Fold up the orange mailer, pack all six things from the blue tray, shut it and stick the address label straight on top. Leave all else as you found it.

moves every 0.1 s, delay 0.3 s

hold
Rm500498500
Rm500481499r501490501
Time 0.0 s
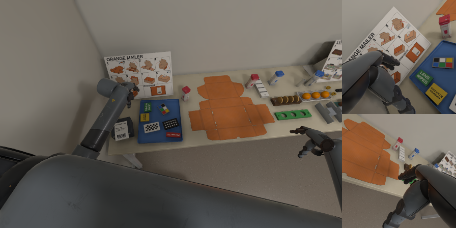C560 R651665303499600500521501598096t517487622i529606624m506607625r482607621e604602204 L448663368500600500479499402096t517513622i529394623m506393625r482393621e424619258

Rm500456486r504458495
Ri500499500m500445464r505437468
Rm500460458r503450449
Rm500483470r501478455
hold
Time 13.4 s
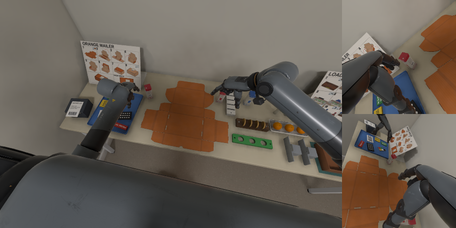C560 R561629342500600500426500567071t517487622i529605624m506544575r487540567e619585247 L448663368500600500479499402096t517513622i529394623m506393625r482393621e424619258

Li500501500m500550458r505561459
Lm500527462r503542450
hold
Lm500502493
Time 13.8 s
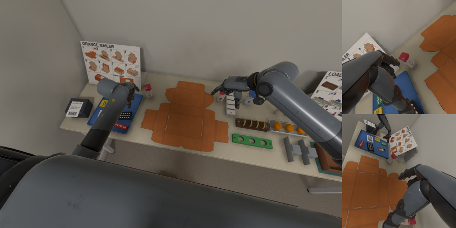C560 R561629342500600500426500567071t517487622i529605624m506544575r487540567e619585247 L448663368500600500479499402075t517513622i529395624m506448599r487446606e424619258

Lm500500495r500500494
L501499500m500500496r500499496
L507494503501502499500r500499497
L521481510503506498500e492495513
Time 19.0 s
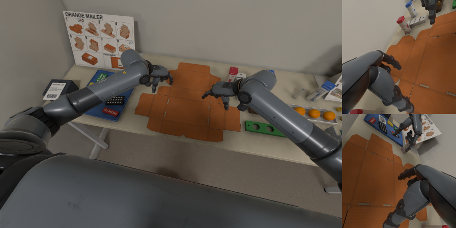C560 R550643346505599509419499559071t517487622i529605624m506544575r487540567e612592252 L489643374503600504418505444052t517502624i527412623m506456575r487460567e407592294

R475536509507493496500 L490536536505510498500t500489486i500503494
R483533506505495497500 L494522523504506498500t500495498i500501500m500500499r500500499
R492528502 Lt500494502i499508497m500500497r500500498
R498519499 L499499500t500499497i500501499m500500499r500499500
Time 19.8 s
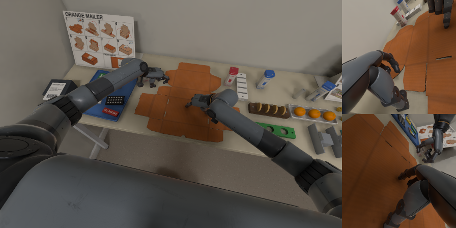C560 R537666353510597522412498547071t517487622i529605623m506544575r487540567e599602258 L484661392509599511410513459025t518483610i526426608m506456574r487460566e419593303

Lt500501499i500499500
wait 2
R500506500
R500509500
R500512500i500499500
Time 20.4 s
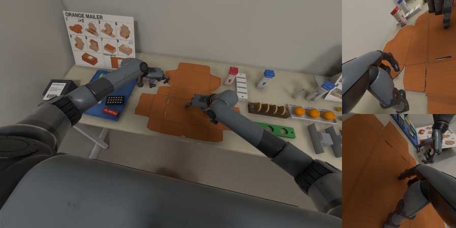C560 R537666353509597523412497547071t517487622i529605623m506544575r487540567e600602258 L484662392509599512410513459028t517484608i527423609m506456575r487460567e419593303

R500513500i500498500
R501514500t501502501i500497501
Ri500496501
Ri499494502
Rt501504501i499493502
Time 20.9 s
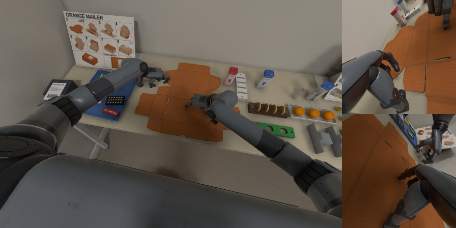C560 R536666354508597524412495547072t516485621i529604623m506544575r487540567e599603259 L484661392509599512410513459028t517484608i527423609m506456575r487460567e419593304

Ri499492502 L500502502
R502515499t501505502i499491502
R502516499t502506502i499490502
Rt502507503i499489503
R503517499i499488503
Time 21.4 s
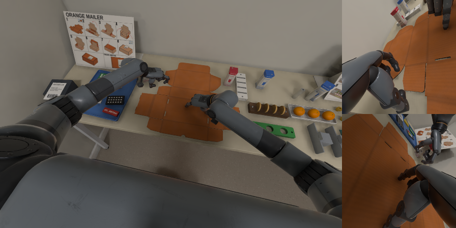C560 R536666354507597524412495547073t516484621i529603624m506544575r487540567e599603258 L484661392509599512410513459028t517484608i527423609m506456575r487460567e419593304

Rt502508503
Rt503509503 L501504503
Rt503509503 L501513504
Rt503510503 L501522505499500501500
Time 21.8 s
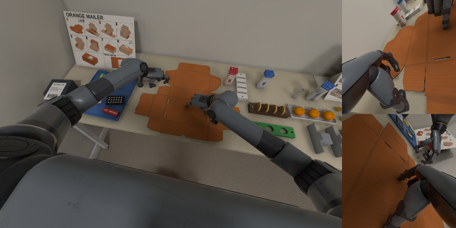C560 R536666354507597525412494547072t516484621i529602625m506544575r487540567e599603259 L484661392509599512410513459028t517484608i527423609m506456575r487460567e419593304

L500523504
Rt503511504 L501517503
hold
Rt503512504 L500504503
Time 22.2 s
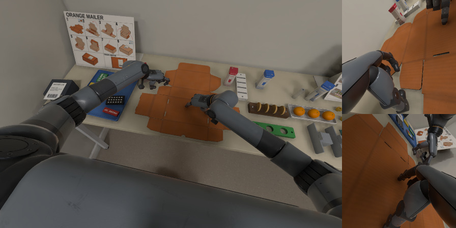C560 R536666354507597524412495547072t516484621i529602625m506544575r487540567e599603259 L485668393508599511410512459028t517484608i527423609m506456575r487460567e423595305

Rt503512504
hold
Rt504512504
hold
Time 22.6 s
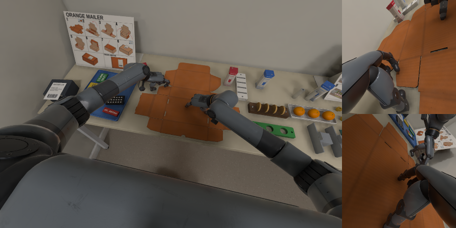C560 R536666354507597524412495547071t516486621i529602625m506544575r487540567e599603259 L484669393508599511410512459028t517484608i527423609m506456575r487460567e424595305

Rt504513504 L500503503
L500504504
L500504505
L500503504
hold
Rt504513504
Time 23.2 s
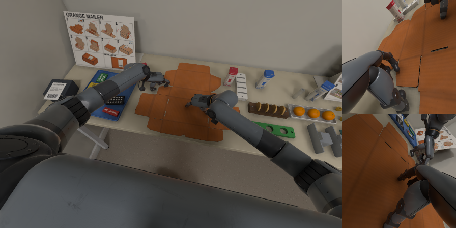C560 R536666354508597524412495547070t517486622i529603624m506544575r487540567e599603259 L484670394508599511410512459028t517484608i527423609m506456575r487460567e425595305

hold
hold
hold
Rt504513504
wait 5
Lt499501501
hold
Rt504514503 L501503503
L505504502
L509504501
L512505501
L511505501t501500500
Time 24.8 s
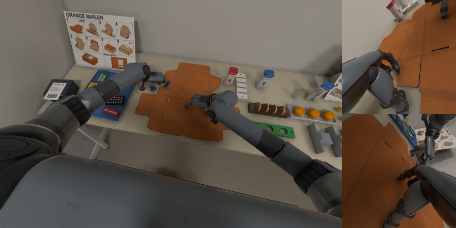C560 R536666354508597524412495547070t517487622i529603624m506544575r487540567e599603259 L485670394508599511410512459029t517485608i527423609m506456575r487460567e425595306

Rt504513504 L507503501
L505501501
L505499501t503499499
Ri499488502 L503498502
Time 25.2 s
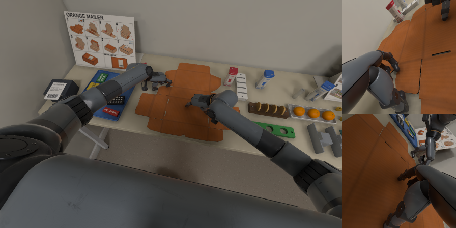C560 R536666354508597524412496547069t517488622i529602625m506544575r487540567e599603259 L488670394507599511409511459029t515486608i527423609m506456575r487460567e427596306

L499499502t504498499
L495502503
Rt504512503 L496507503
L498510503
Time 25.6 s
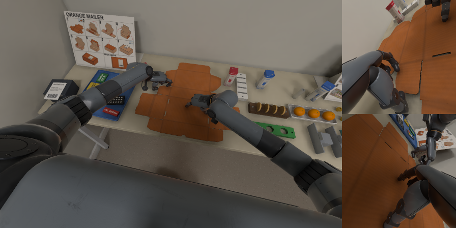C560 R536666354508597524412495547068t517488622i529602625m506544575r487540567e600603259 L488669393507599511409511459029t516485608i527423609m506456575r487460567e426595305

Rt504511503 L503507502t499500500
L505505502t498501500
L507505502
L507503501
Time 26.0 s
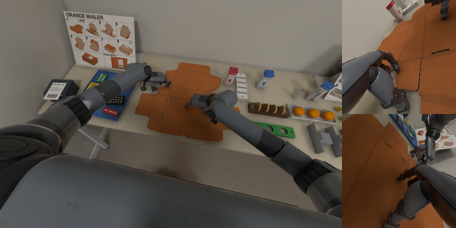C560 R536666354508597524412496547068t517488622i529602624m506544575r487540567e599603259 L486670394508599511410512459028t519484607i527423609m506456575r487460567e426596306

Rt504510503 L507495501t499500500
L508486501
L510480501t501499500
L513480500
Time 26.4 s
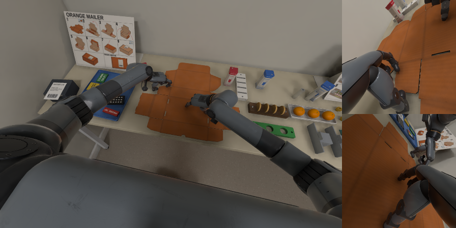C560 R536666354508597524412496547069t517488622i529602624m506544575r487540567e600603259 L488670393507599511409511459029t516485608i527423609m506456575r487460567e426596306

L516482500t502498499
L519484500t503497499
L521488499
Rt504510503 L523492498498501499500t503497499
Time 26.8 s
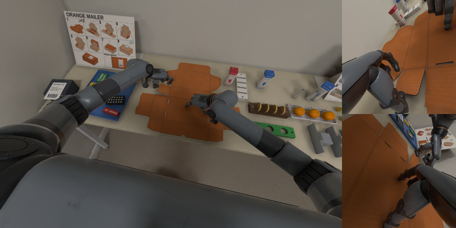C560 R536666354508597524412495547068t517488622i529601624m506544575r487540567e600603259 L491661393507599511409511459030t515486608i527423609m506456575r487460567e423594306

L525500498496501496500
L527508498494501495500t503498500
Rt504509503 L528513499
L529513498498500499500
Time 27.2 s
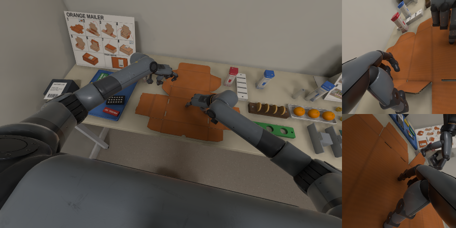C560 R536666354508597525412495547068t517488622i529601624m506544575r487540567e600603259 L498654392508599510409512460028t517484607i527423609m506456575r487460567e426593307

R504518498 L527516496e517504503
Rt504508502 L525520497e517504502
L522524498e520506500
Rt504508502 L519524499t499500500e520505499
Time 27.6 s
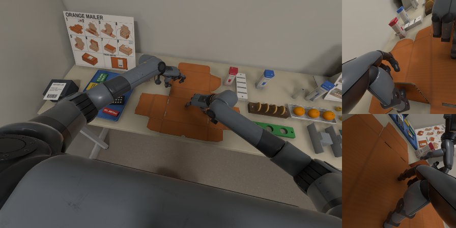C560 R536666354508597524412495547068t517488622i529602624m506544575r487540567e599603259 L510658389512599505409513460028t518483607i527423609m506456575r487460567e434595309

L511516500t499501500
hold
hold
hold
